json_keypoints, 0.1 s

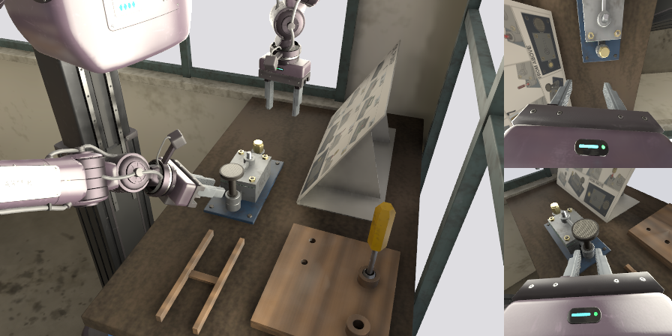R 234 24 909, 26 79 -56, 95 -31 1, 28. L 233 296 979, 0 0 -100, -100 -10 0, 60. Base. Camera 688 -482 1463, -46 66 -60, 82 57 0
{"right": {"points": [202.3, -70.4, 976.4, 211.4, 31.4, 909.2, 256.6, 16.4, 909.5]}, "left": {"points": [232.6, 296.5, 1099.3, 192.9, 292.0, 979.3, 272.3, 299.9, 979.3]}, "base": [0.0, 0.0, 0.000]}

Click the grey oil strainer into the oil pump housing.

{"right": {"points": [191.9, -91.9, 1009.3, 185.7, 14.9, 942.0, 261.2, -10.0, 942.4]}, "left": {"points": [232.4, 296.2, 1099.3, 192.7, 292.0, 979.4, 272.0, 299.8, 979.3]}, "base": [0.1, 0.0, 0.000]}
